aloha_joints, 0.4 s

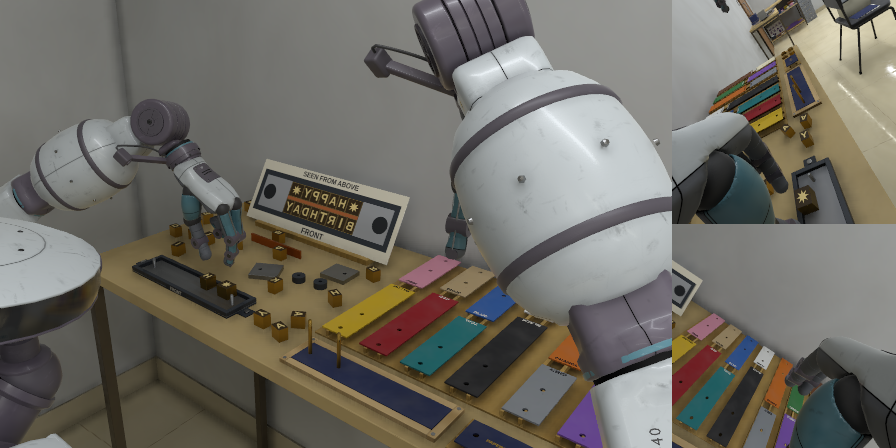R joints 163 62 -62 109 -88 110 -133, 650 -320 287, 0 0 -100, 100 0 0, 119, tips 21 -14 152, 30 130 154, 6 130 155. L joints 132 61 -56 111 117 -83 -24, 683 208 78, 1 -5 -100, -18 98 -5, 17, tips 21 -31 153, 23 -85 155, 9 -53 90. Torso joints 80. Base. Camera 25 -617 562, 71 59 -38, 64 -77 1
[2.309, 1.063, -0.977, 1.934, 2.044, -1.445, -0.425, 0.14, 0.021, -0.031, 0.153, 0.023, -0.085, 0.155, 0.009, -0.053, 0.090, 2.849, 1.080, -1.080, 1.909, -1.541, 1.913, -2.329, 1.00, 0.021, -0.014, 0.152, 0.030, 0.130, 0.154, 0.006, 0.130, 0.155, 0.080, 0.000, 0.000, 0.000]

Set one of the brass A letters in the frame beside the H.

[2.407, 0.923, -1.076, 2.038, 1.770, -1.337, 0.087, 0.15, 0.022, -0.031, 0.153, 0.023, -0.085, 0.155, 0.009, -0.054, 0.093, 2.852, 1.079, -1.079, 1.907, -1.540, 1.915, -2.329, 1.00, 0.021, -0.014, 0.152, 0.030, 0.130, 0.154, 0.006, 0.130, 0.155, 0.079, 0.000, 0.000, 0.000]
